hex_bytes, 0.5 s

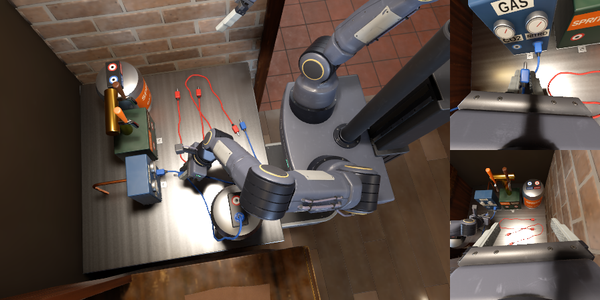R -25 637 583, -66 74 -15, -22 0 98, 110. L -147 1015 241, -56 80 -21, -2 25 97, 19. Base. Camera 1142, -1 95 30, 100 1 0

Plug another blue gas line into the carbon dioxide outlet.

8007FC7FE800800800000885705B4D8637626A3FFF800800800
